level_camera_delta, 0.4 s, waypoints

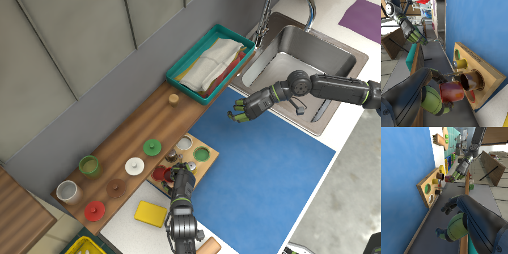R 162 862 542, -61 66 44, -58 0 -81, 43, tips 15 18 125, 24 75 125, 6 76 125, -10 40 66, -21 39 60. L -62 910 314, -60 59 54, -63 7 -78, 45, tips 15 -16 124, 25 -77 125, 7 -77 125, -10 -43 56, -22 -42 51. Base. Camera 1038, 0 88 48, 100 0 0

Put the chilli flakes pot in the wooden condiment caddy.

R500500500500500500501t500500500i500500500m500500500r500500499l500500500 L459508541501501500485t501482497i499509499m500509498r500500500l500500500 B500500500
